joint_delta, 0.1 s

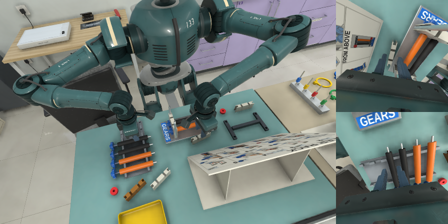R joints 78 71 -88 135 -99 87 -21, 312 -252 65, -1 0 -100, 100 -7 -1, 27. L joints 103 13 -111 102 -81 71 1, 398 0 78, 1 0 -100, -99 -10 -1, 30. Torso joints 385. Base. Camera 690 -193 661, -59 14 -80, 32 95 -7

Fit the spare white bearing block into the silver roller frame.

L480494485496478484506500 B500500500
